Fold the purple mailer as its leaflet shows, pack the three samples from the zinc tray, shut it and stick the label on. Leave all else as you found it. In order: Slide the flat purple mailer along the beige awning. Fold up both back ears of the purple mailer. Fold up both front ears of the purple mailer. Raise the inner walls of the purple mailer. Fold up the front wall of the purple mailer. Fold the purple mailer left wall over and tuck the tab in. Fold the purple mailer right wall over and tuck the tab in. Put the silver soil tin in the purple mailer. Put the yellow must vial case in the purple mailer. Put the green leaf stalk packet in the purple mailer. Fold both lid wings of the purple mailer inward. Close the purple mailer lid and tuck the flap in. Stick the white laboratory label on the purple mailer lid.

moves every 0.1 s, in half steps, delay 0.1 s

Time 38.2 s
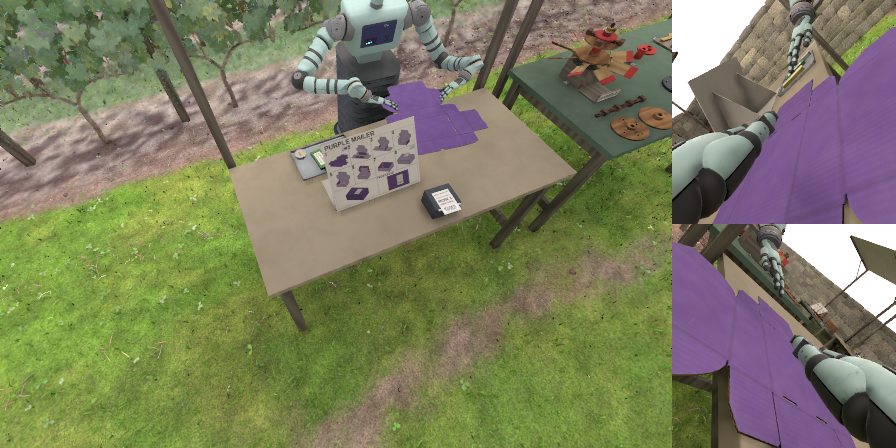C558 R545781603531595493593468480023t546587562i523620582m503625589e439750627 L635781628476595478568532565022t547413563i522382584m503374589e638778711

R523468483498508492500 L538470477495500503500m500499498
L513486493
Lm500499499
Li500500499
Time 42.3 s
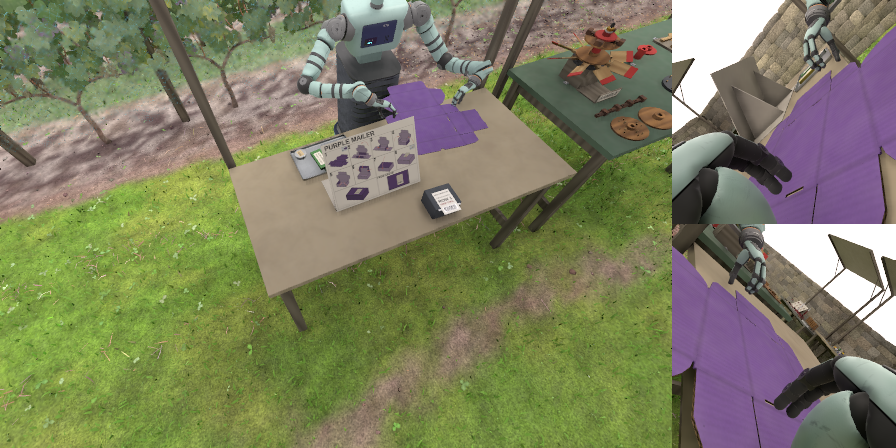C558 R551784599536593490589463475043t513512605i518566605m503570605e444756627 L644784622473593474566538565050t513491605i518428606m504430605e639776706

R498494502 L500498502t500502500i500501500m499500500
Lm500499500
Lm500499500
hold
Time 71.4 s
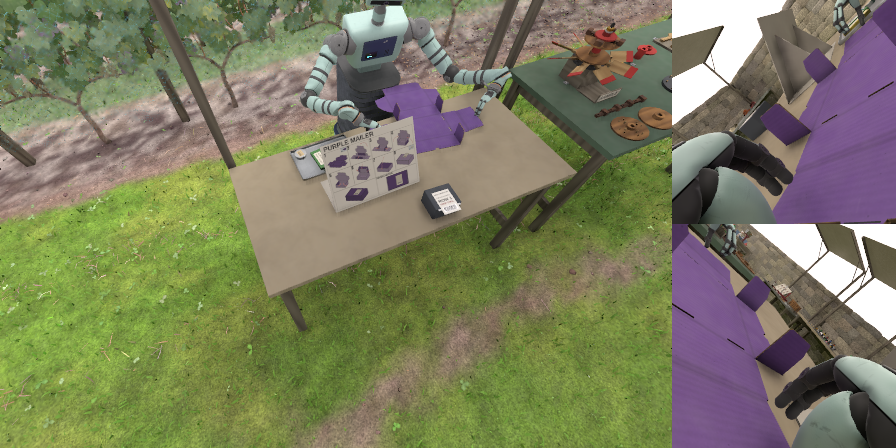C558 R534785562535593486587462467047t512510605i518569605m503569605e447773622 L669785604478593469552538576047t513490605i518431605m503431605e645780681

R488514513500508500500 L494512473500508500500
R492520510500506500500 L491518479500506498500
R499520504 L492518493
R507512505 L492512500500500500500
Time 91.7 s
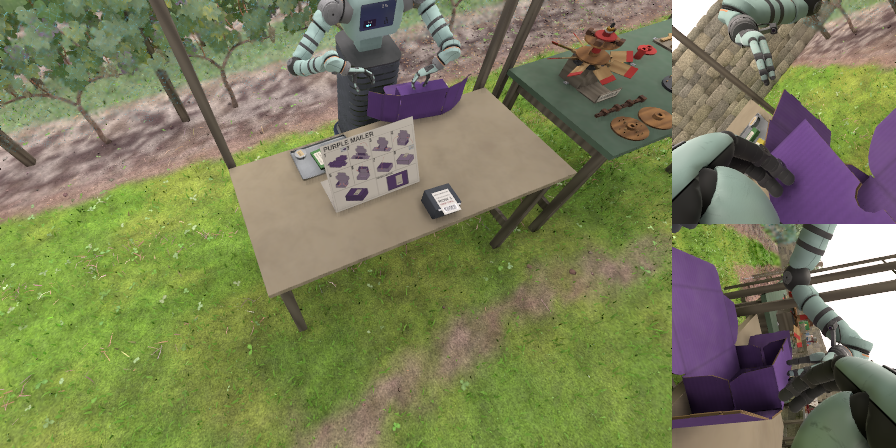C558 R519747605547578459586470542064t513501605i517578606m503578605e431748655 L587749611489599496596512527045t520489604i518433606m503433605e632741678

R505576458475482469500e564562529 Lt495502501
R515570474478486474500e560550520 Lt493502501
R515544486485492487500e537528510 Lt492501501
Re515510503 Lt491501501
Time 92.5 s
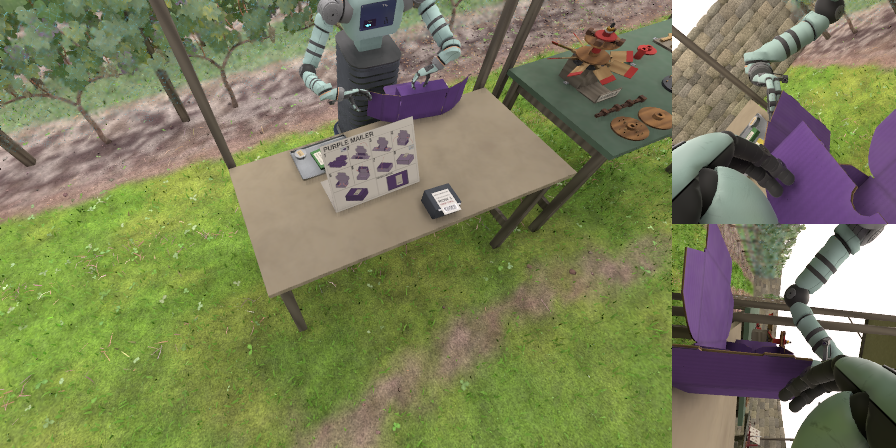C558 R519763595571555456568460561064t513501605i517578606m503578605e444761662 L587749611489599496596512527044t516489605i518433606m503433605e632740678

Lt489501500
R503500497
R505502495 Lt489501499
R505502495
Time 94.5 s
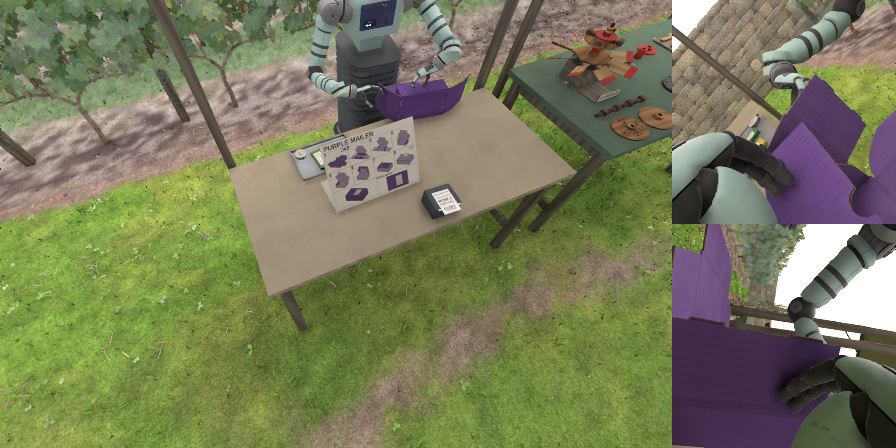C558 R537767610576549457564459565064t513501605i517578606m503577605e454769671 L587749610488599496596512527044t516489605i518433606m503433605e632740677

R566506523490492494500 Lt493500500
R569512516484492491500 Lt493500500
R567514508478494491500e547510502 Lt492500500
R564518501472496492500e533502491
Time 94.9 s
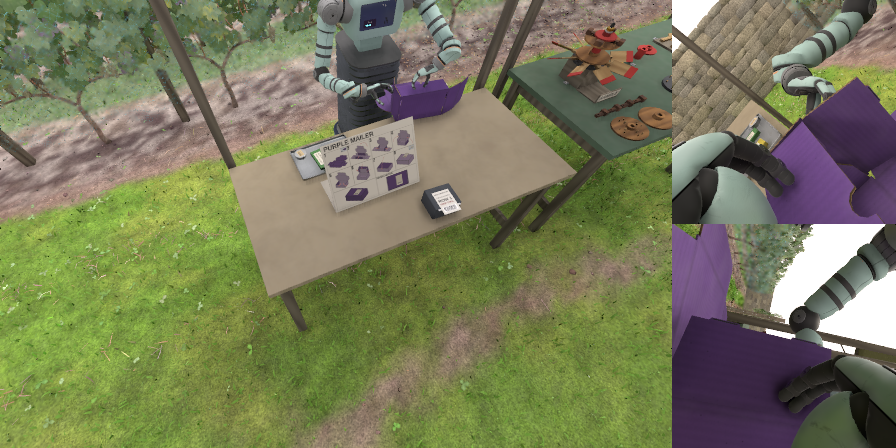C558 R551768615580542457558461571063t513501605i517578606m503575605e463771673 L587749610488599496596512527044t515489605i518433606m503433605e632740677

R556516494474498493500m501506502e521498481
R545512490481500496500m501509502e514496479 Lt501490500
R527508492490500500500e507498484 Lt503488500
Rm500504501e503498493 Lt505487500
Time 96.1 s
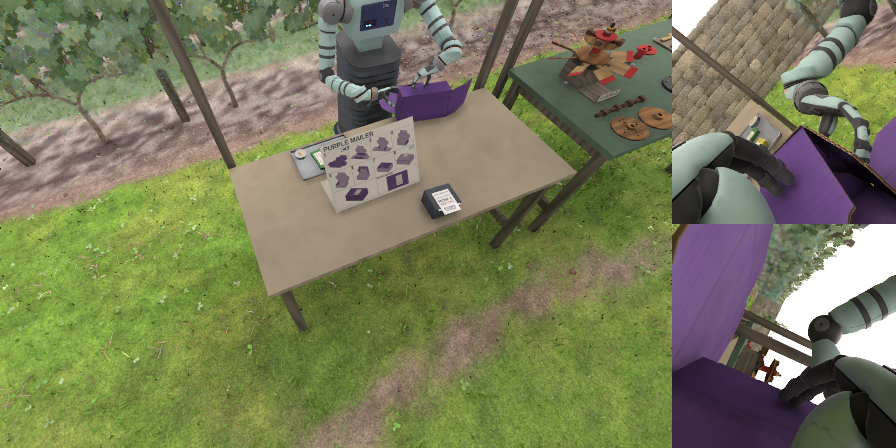C558 R565772614582528450557474578065t513502605i517577606m504582605e469771671 L587749610489599496596512526041t511486604i518433606m503433605e632740678

R510500490490536512500t500504500i500496500m500501500e498506521 Lt505494500
R508496490490538512500t500504500e500504518 Lt504498500
R506496489490536510500t500504500i500501500e511506524 Lt504499501
R504496489491534508500t500504500e525508531 Lt504501501
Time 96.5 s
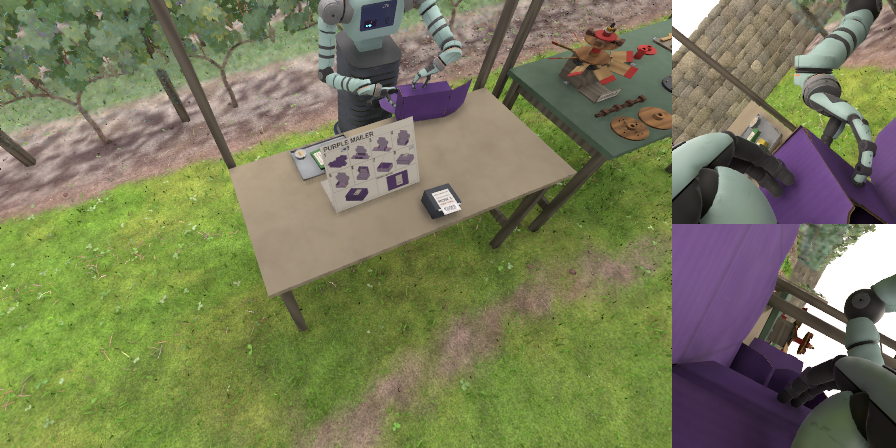C558 R567772612563530429577485562059t513507605i517574605m504583605e468772674 L587750610488599496596513526036t514481604i518433606m503433605e632741678

R504496489491530508500t500504500i500502500e535508538 Lt504502501
R501496487491524506500t500504500e533506532 Lt503504501
R499500488493522504500t500504500e526504525 Lt503505501
R497500488495518503500e523502522 Lt503506501
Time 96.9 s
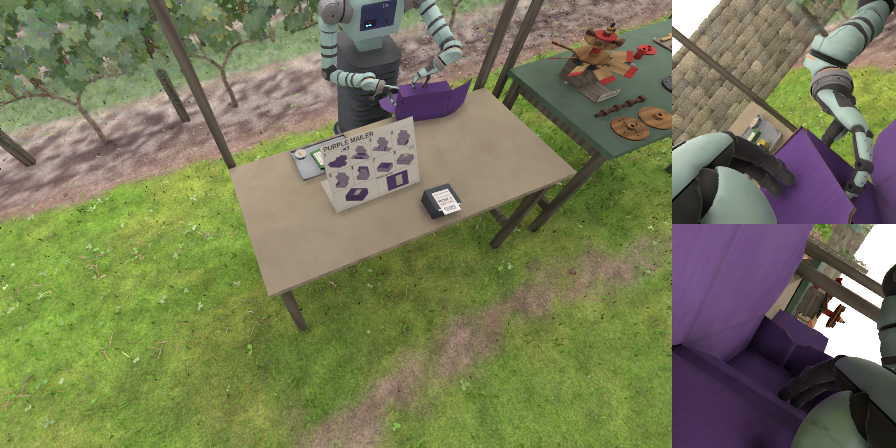C558 R567772609545528415589493545056t513511605i518577605m504582605e473774681 L587749610487599496596513526037t514482604i518433606m503433605e632741678

R498498490497514505500t500503500e525502519 Lt503507501
R498498490498510502500t500503500i500499500e514502507 Lt503508501
R496500491e499500494 Lt503509501
R494500491t500502500i500499500e489498486 Lt502510501
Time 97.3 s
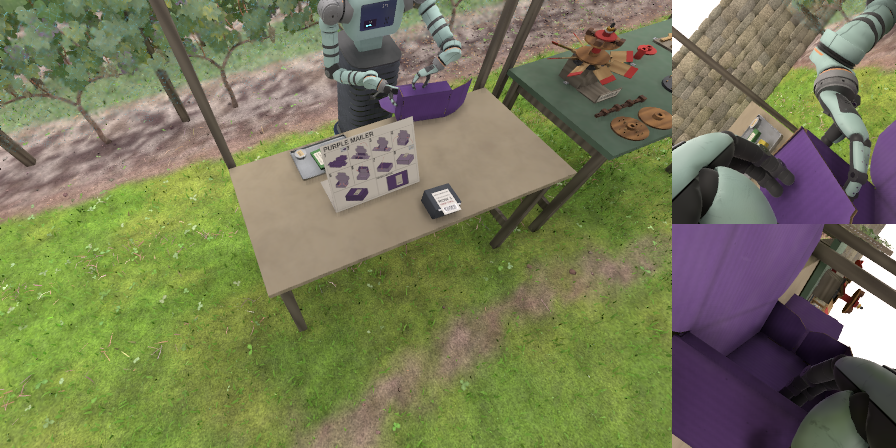C558 R567771607536526410593496536053t513515605i518578605m504582605e477774685 L587749610487599496596513526038t514483604i518433606m503433605e632741678

R494500491t500502500e486498485 Lt502512501
R494500493t500502500e488498484 Lt502512501
R495500495t500502500e486498485 Lt502513501
R495500495t500502500e486498485 Lt502514500
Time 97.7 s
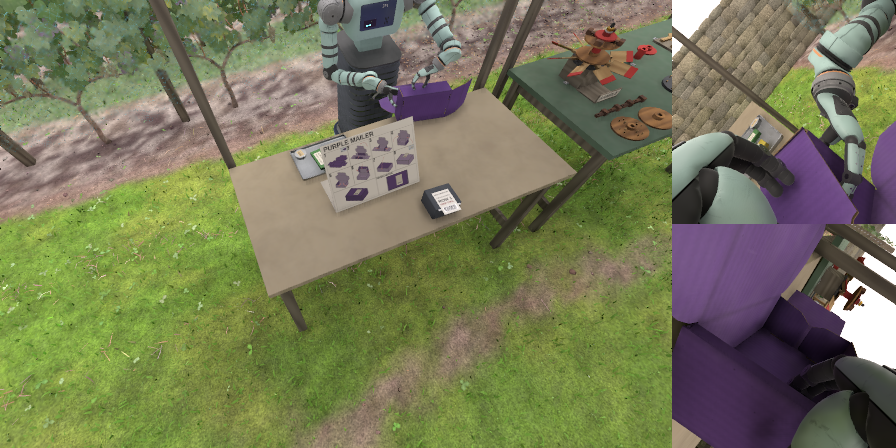C558 R565771606535525410593496535051t513517605i518579605m504582605e474774682 L587749610487599496596513526039t514484604i518433606m503433605e632741678

R495500495t499502500e487498486 Lt502514500
R493500497t499502500e487498488 Lt501515500
R493500497t500502500e485498489 Lt501515500
R495502497t500502500m500499500e487496486 Lt500516500
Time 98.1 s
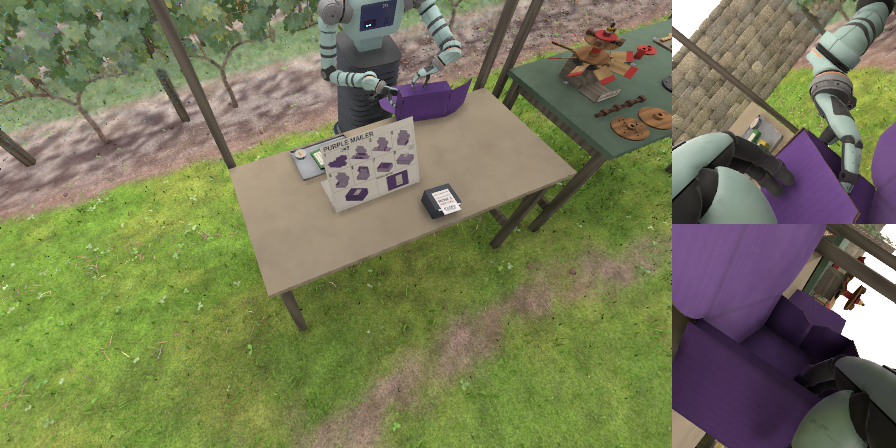C558 R564771605535525410593496535050t513519605i518579605m504583605e472774679 L586749610487599496596513526040t514485604i518433606m503433605e632741678

R495502497t500503500e487496486
R496500499e490498492 Lt500517500
Rt500502500m500499500e495500495
Rt500503500 Lt499517500
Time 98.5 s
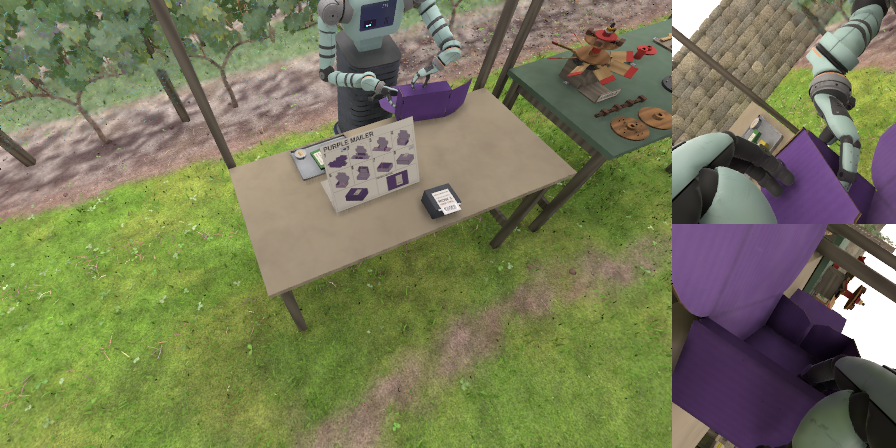C558 R564772605535525410594496535047t513522605i518580605m503583605e469773677 L586749610487599496596513526041t514486604i518433606m503433605e632741678

hold
Lt499517499
Rt500502500 Lt498518499
hold
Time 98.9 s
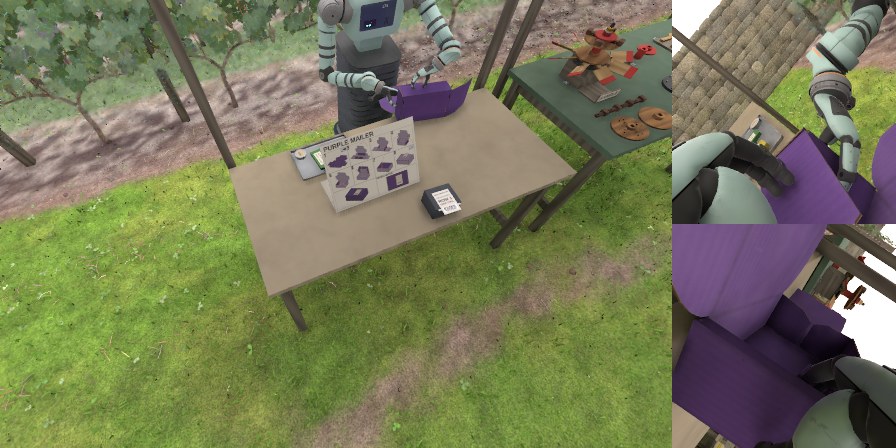C558 R563772605535525410594496535044t513525605i518580605m503583605e469773677 L586749610487599496596513526042t514487604i518433606m503433605e632741678

hold
Rt500501500 Lt499515500
Rt500501500 Lt499514500
Rt500501500 Lt499513500
Rt500501499i500494501m500498500
Rt501511496i499487501m500494501 Lt499513499
Rt502521490i499479500m500490500
Rt503525488i499476499m500488500 Lt499513499
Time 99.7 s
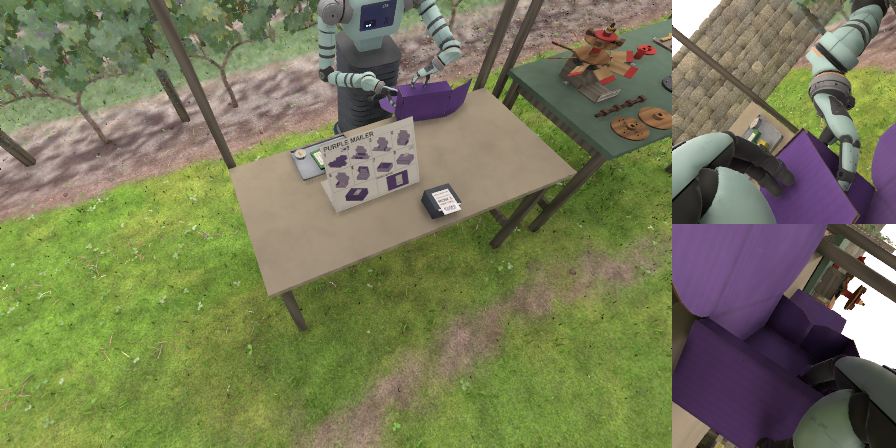C558 R563772605535526410593496535039t513528604i518578605m503582605e469773677 L586749610487599496596513526043t513488604i518433606m503433605e632741678

Lt499512500
Rt502518492i500484497m500491499 Lt499510500
Rt501516493i500487496m500491498 Lt500507500
Rt501517492i500488496m500492498 Lt500505500
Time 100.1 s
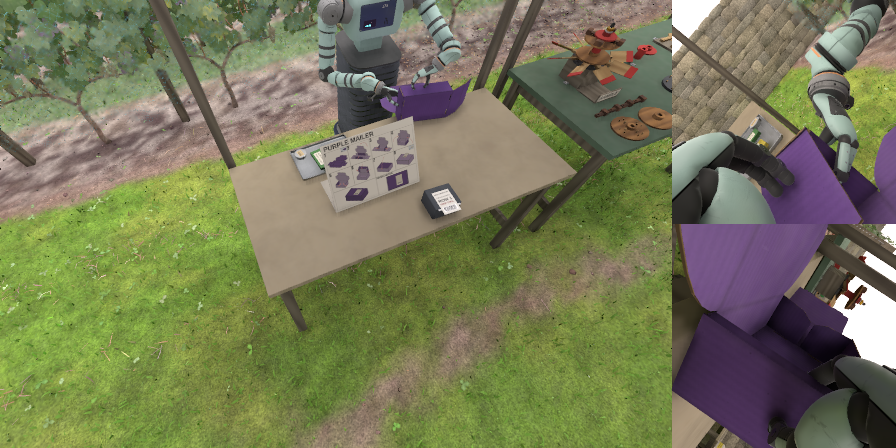C558 R563772604535526410594496535010t515543598i517560605m504569605e469773677 L586749610488599496596513526046t513491603i518433606m503433605e632741678

Rt502518491i500488496m500494499 Lt500503500
Rt502519490i500487496m500496500 Lt501502500
Ri500486496 Lt501500501
Lt501499501
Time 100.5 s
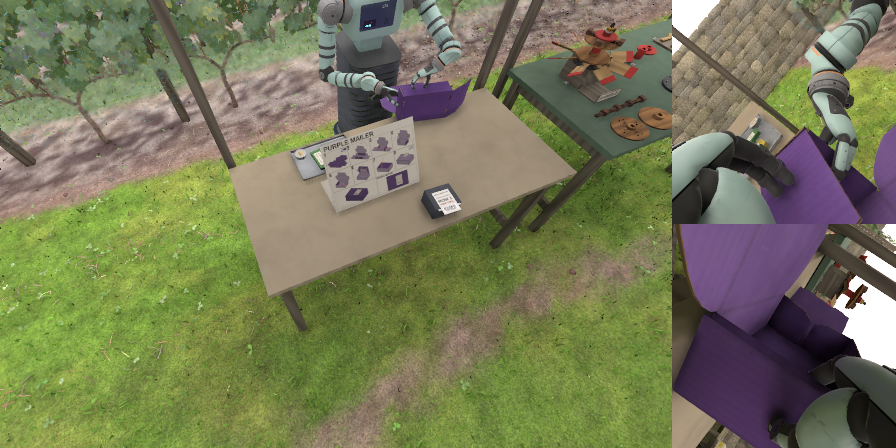C558 R563772604534526410594496535004t514544600i517559605m504561604e469773677 L586750610488599496596513526046t513491602i518433606m503433605e632741678

Rt502519489 Lt502501501i500497500m500497500
L501500504t502507501i500492500m500492500
L501484504t502510501i500490500m500490500
L504460501t501510501
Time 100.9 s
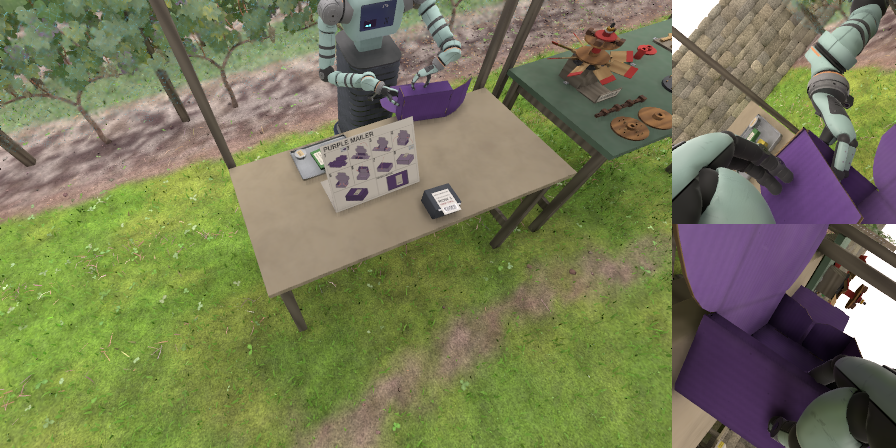C558 R563772604534526410594496535004t514545600i517561605m504562604e469773677 L587749610488599496596513526052t515492603i518428606m503428605e632741678

Rt502519489i500482495m500495498 L510440500t500507500
R500494498507500503500 L526442496500496502500t498503501
R501490487517500503500e500490461 L545456490500492500500t498500501
R504488472531500503500 L557468488500490500500
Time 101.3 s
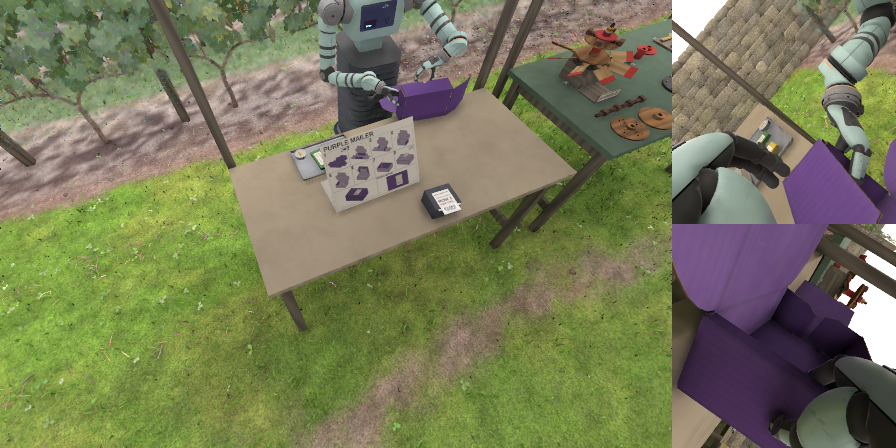C558 R564771604534530411594496535003t514546601i517561605m503562604e470773677 L591738609487599496595514528066t514501604i518422606m503423605e636734676

R504486462542500507500 L562476485500492500500e515480501
R503486458549498508500 L564482484500492500500
R502488454549498508500 L564482484500490500500
R496492452549500508500 L565486490498490500500
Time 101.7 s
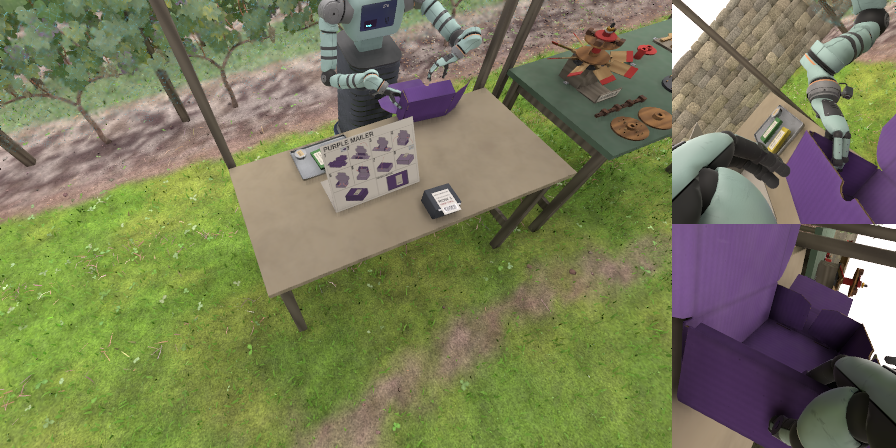C558 R565770596533558425594490533004t514546601i517561605m503563604e473769662 L605734606486599495593514535065t513500604i518422606m503423605e640729676

R489496451549500508500 L565494498498490502500
R479502449549496508500 L565506507497490505500
R470508445549494508500 L561520516494488510500
R459514441549494508500e508446433 L558528522492488512500
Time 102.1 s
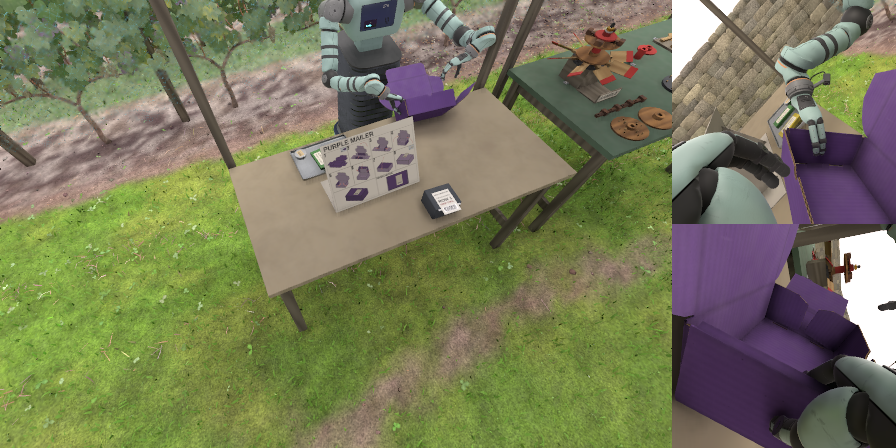C558 R562771585529583452594485530004t513546601i517561605m503563604e475759644 L620734606483598492589518541065t513500604i518422606m503423605e645727680

R451516441547492510500m500493498e516442439 L556530525492490512500
R445520442543492509500e525442444 L556530525492490512500e503532534
R443524443536492507500e534440450 L556530525494488511500
R446532450526492507500 L552528524494490511500
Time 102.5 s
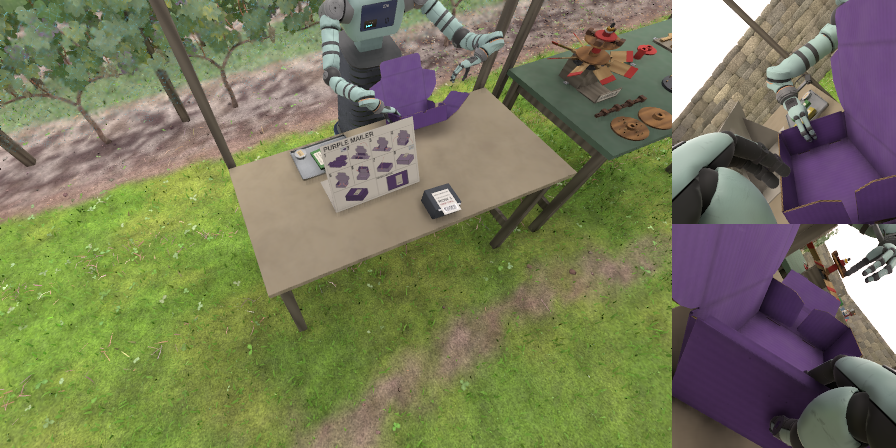C558 R551776572524596485594481530004t513546601i518561605m503563604e478747630 L633741610475595484583530547065t513500604i518422606m503423605e647734689

R454534459517492504500 L545524521494492510500
R465532469511494504500 L534518517497492507500
R477528476507496503500 L523512513499494504500
R483518489 L512506508498498502500
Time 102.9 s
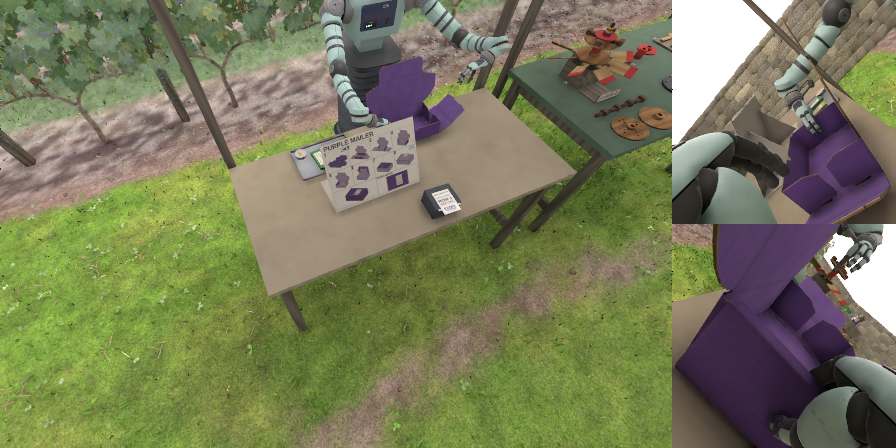C558 R543784564522598499592480533003t514546601i518561605m503562604e487733622 L642747614470593479577537552065t513500604i518422606m503423605e648738696

Re525466491
R493502506
hold
L496496501
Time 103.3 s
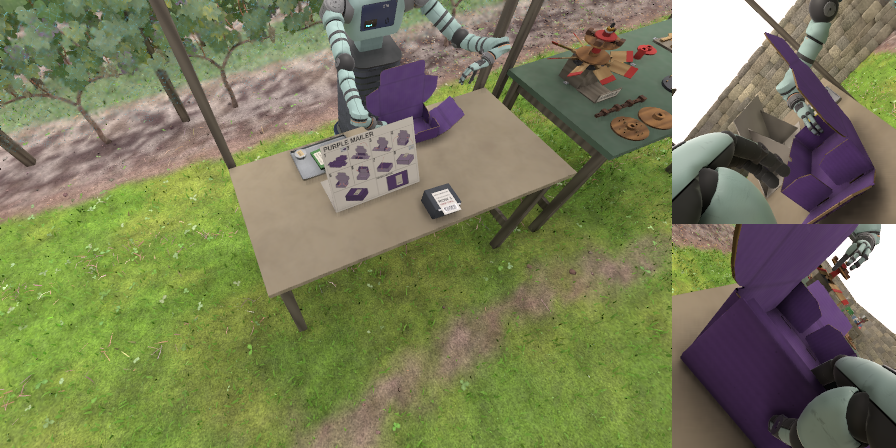C558 R542785563521598500592480533003t514546601i518561605m503562604e495722618 L643747615469593479577538552065t513500604i518422606m503423605e648739696

hold
hold
R494502510e485528505 B501500500
R493502514e470548513 B504500500
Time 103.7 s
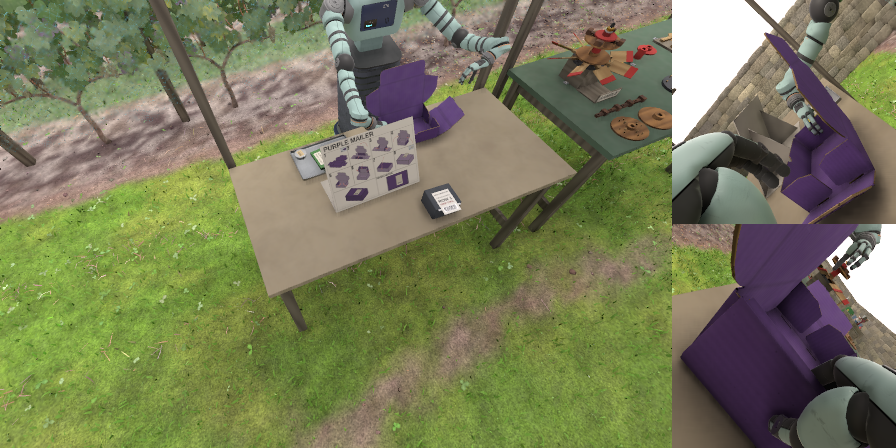C558 R542785563521598500592480533003t514546601i518561605m503562604e494723618 L643747615469593479577538552065t513500604i518422606m503423605e648739697

R492504518e467550517 B506499500
R492504520e469546517 B508499500
R491502524e469542519 B510499500
R492502528e469540519 B511499500
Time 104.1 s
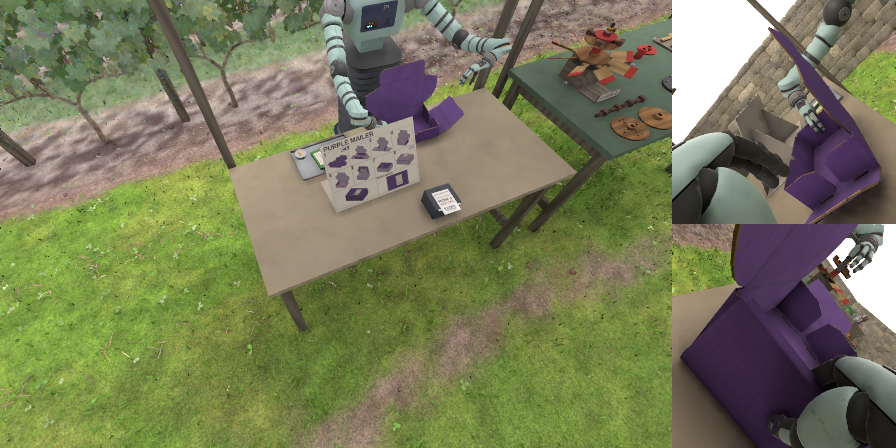C558 R542785563521598499592480533003t514546601i518561605m503562604e488733619 L644747612469593479577538552065t513500604i518422606m503423605e649738694

R490504531e470538521 B513499499
R489504535e472536520 B514498499
R491504535e474532522 B515498500
R489502535e476530522 B515499500
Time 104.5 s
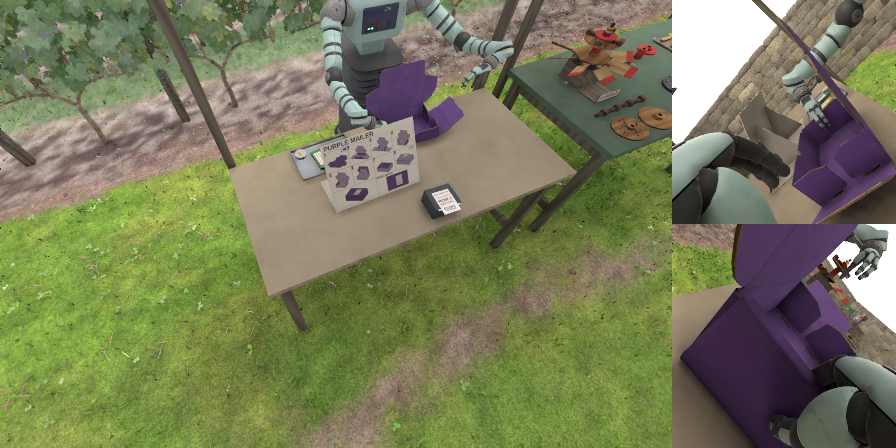C558 R542785563521598499592481533003t514546601i518561605m503562604e482741618 L645747606469593479577538552065t513500604i518422606m503423605e650738688

R489502535e476528522 B515499500
R492502537e478526519 B515498500
R492502537t503518489m501493498 B515498499
R491504533 B514499499
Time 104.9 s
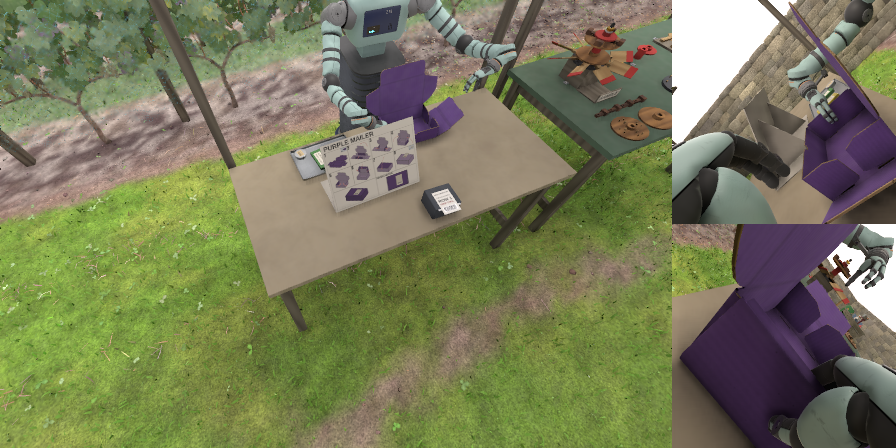C558 R542785563521598499592481533003t514546601i518561605m503562604e477747617 L646747600469593479577538552065t513500604i518422606m503423605e651739682

R492504528 B512499500
R493502526 B511499500
R493502524 B509499500
R494504520 B507499500
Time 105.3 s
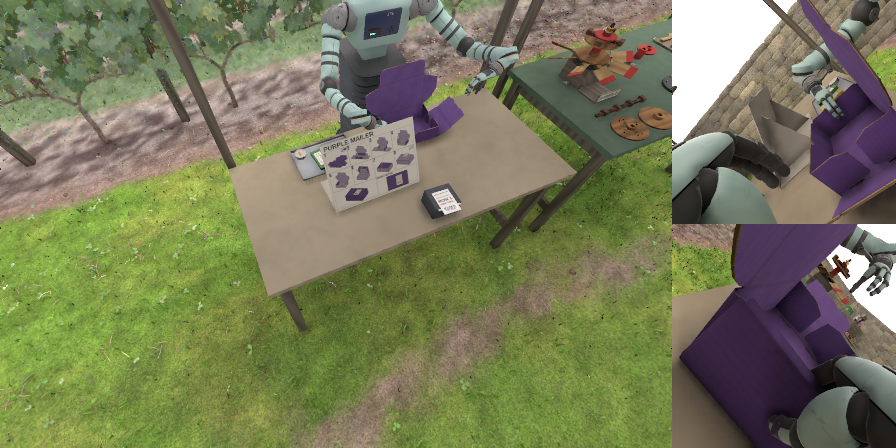C558 R542785563521598499592480533003t514546601i518561605m504562604e474751615 L647747594469593479577538551065t513500604i518422606m503423605e652739676

R495504515 B505499500
hold
R495502507
hold
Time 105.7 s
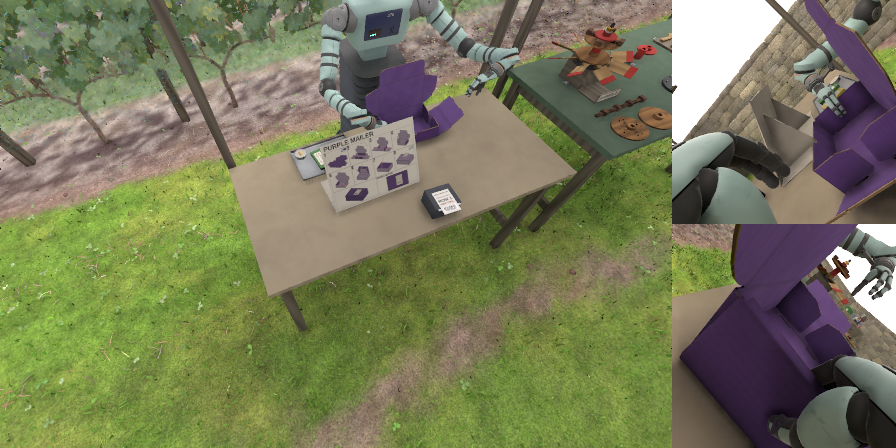C558 R542785563521598499592480533003t514546601i518561605m504562604e473752614 L647747592469593479577538551065t513500604i518422606m503423605e653739674

hold
hold
R511500502508502500500t501515492i499484496m500495498 L498510511498498502500
R523504501515504503500t501511494i499488497m500496498 L498526521497498505500
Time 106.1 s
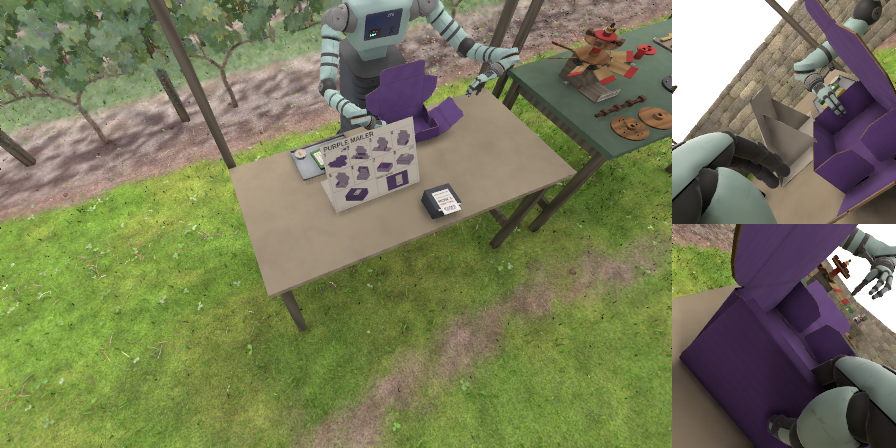C558 R542785563521598500592480533003t514545601i518561605m504562604e473752614 L647748593469593478577538551065t513500604i518422606m503423605e653739674

R519514504511504502500t500508496i499491498m500498499 L500544529494496510500
R505522505t501506497i500493499m500499499 L501558533494496510500
R499530504t501506498i500495499 L497568523494496510500
R501536504t501507497i500494499m500502501 L493572508494496510500
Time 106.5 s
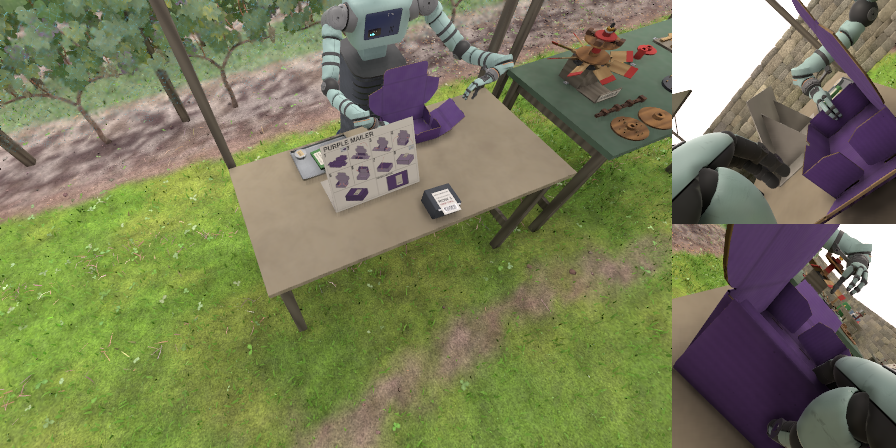C558 R545786563520598505593479530005t513543602i517560605m504561603e476750612 L647759599464589474573545552065t513500604i518422606m503423605e650746681

R503532503i500496499m500503502 L492574500494498510500
R503524503t502508497 L494570499493498508500
R501526506t501507497 L494564501495496507500
R503528505 L494556499497498507500
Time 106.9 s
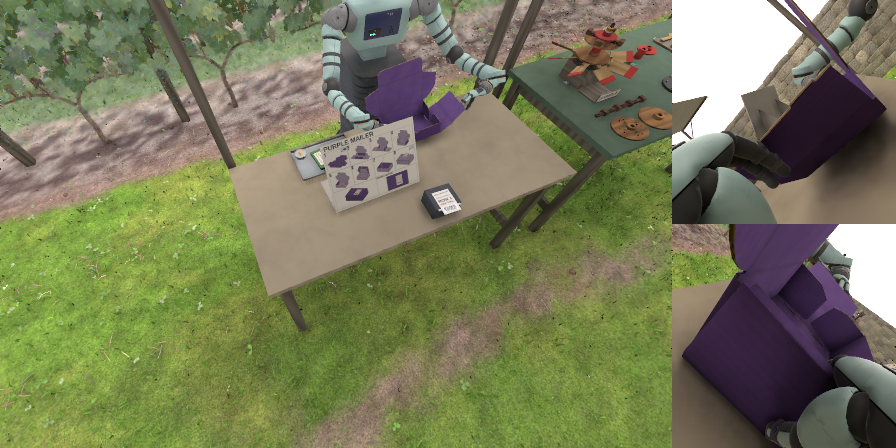C558 R545789563521598505593479530007t513541603i517559604m504564605e478751613 L645775599458585468568553551065t513500604i518422606m503423605e643753683

R503528505t501507497i500497500 L497542497497498505500
L499528496
Ri500498500 L497514497
hold
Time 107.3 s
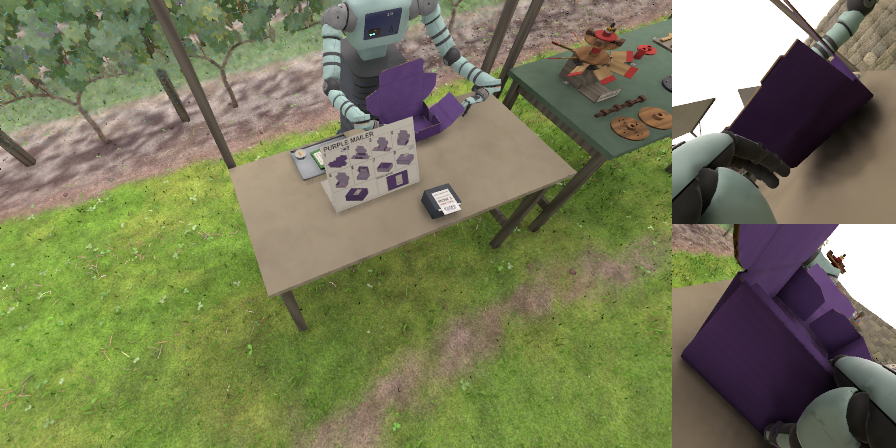C558 R546790564521598505593479530008t513540603i518558605m504564605e479751613 L645783599456583466566556551065t513500604i518422606m503423605e640756681

Rt501508497 L500498498500500500500
hold
Rt502511495i500497499 L502498500
R501526504501500506500t503520490i500490497m500496499 L501498506500498500500
R501526504500500508500t504527484i500485495m500493498 L501498514500496500500e492512518
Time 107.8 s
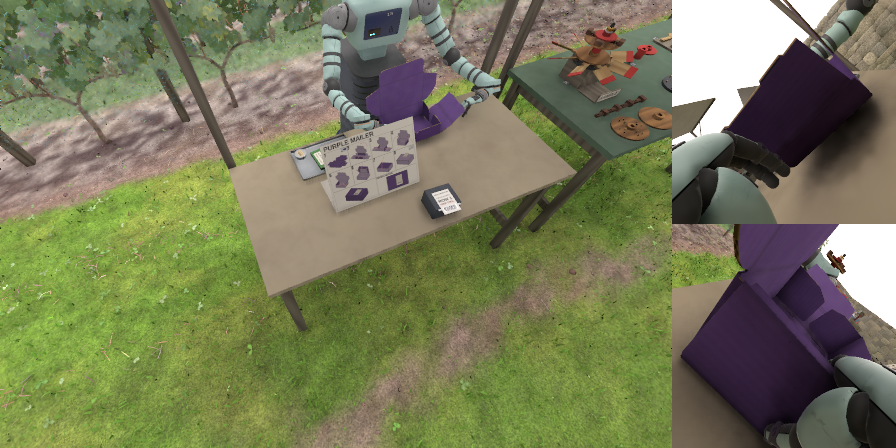C558 R546790564521598505593479530008t513540603i518557604m504564605e479751613 L645783599456583466566556551065t513500604i518422606m503423605e639756681

R501526506498500509500 L503498522500494500500
R503526505498500511500t504528485i499484495m500495499 L505500523502494500500
R503526505498500511500 L504500520502494500500
R503526505498500511500t504528484 L503500514
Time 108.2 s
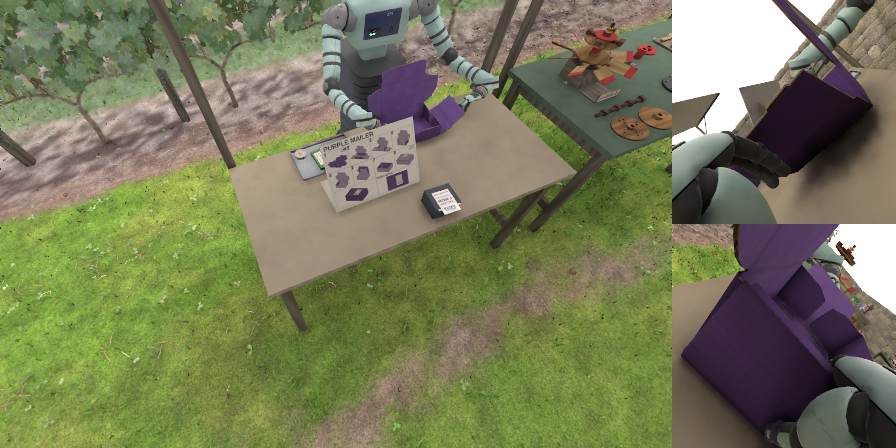C558 R546789564515599503594485530004t512541603i518556604m504559603e479750612 L645783604458583464564555554065t513500604i518422606m503423605e638758687

R501528504500500508500 L499500506500498500500
R501528504501500506500
hold
R501528504
